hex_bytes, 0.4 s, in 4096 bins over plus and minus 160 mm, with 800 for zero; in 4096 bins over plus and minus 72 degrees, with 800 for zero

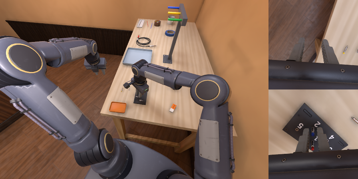R 32 590 423, 0 100 0, -62 0 79, 16. L -216 494 524, -1 96 26, 100 0 3, 36. Camera 626, 0 79 62, 100 0 0

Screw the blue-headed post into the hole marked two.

8027F98038018012DADB5800800800800800800ACF
